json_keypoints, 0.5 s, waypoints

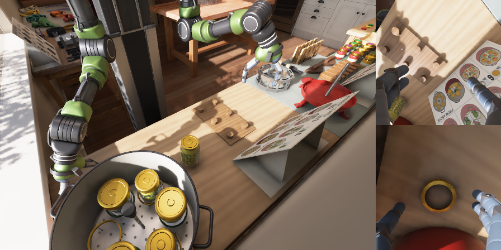R 341 -464 49, 0 0 -100, -46 89 0, 114, tips 0 -66 146, 12 65 147, -12 66 147. L 479 275 242, 0 0 -100, 83 56 0, 100, tips 0 59 145, 12 -58 147, -12 -58 147. Base. Camera 787 -332 641, -54 41 -73, 62 79 -2
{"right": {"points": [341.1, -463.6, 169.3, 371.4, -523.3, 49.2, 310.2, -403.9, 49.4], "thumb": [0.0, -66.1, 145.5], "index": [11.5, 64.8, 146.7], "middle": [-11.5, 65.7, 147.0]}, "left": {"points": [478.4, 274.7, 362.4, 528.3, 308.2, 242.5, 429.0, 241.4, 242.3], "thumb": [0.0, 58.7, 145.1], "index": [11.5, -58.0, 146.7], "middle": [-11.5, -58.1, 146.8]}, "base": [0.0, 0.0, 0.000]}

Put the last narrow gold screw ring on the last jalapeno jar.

{"right": {"points": [341.8, -464.1, 138.7, 366.0, -511.8, 18.7, 317.0, -416.3, 18.8], "thumb": [0.0, -53.1, 145.5], "index": [11.5, 52.1, 146.6], "middle": [-11.5, 53.1, 146.9]}, "left": {"points": [478.4, 274.6, 362.5, 528.4, 308.2, 242.6, 428.8, 241.1, 242.4], "thumb": [0.0, 59.0, 145.1], "index": [11.5, -58.6, 146.7], "middle": [-11.5, -58.5, 146.7]}, "base": [0.1, 0.0, 0.000]}
